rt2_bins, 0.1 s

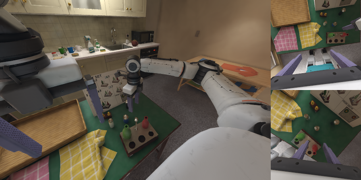R 451 -260 202, 0 0 -100, 45 -89 0, 64. L 325 9 387, 0 0 -100, 0 -100 0, 128. Base. Head -35 37. Camera 141 -50 603, 65 -46 -60, -58 -81 0

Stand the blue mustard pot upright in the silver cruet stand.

0 137 132 114 128 128 128 127 128 128 128 128 128 128 0 128 128 128 128 128
